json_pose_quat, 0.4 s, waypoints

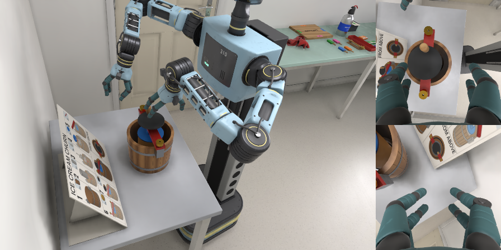R 462 -203 229, 33 4 -94, 78 -56 26, 43, tips 18 -29 131, 19 29 131, -19 29 131, -19 -28 130. L 360 31 293, -2 -36 -93, -100 8 -1, 112, tips 18 65 131, 19 -65 131, -19 -65 131, -19 65 131. Base. Camera 797 737 952, -47 -59 -66, -84 53 12
{"right": {"position": [0.462, -0.203, 0.229], "rotation": [0.063, 0.870, 0.463, 0.158], "gripper": 0.043, "thumb": [0.018, -0.029, 0.131], "index": [0.019, 0.029, 0.131], "middle": [-0.019, 0.029, 0.131], "ring": [-0.019, -0.028, 0.130]}, "left": {"position": [0.360, 0.031, 0.293], "rotation": [0.132, 0.666, -0.724, 0.125], "gripper": 0.112, "thumb": [0.018, 0.065, 0.131], "index": [0.019, -0.065, 0.131], "middle": [-0.019, -0.065, 0.131], "ring": [-0.019, 0.065, 0.131]}, "base": [0.000, 0.000, 0.000]}

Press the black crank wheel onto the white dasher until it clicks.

{"right": {"position": [0.462, -0.202, 0.229], "gripper": 0.042, "thumb": [0.019, -0.029, 0.130], "ring": [-0.019, -0.029, 0.130]}, "left": {"position": [0.325, 0.056, 0.312], "rotation": [0.134, 0.665, -0.725, 0.121], "gripper": 0.111}}
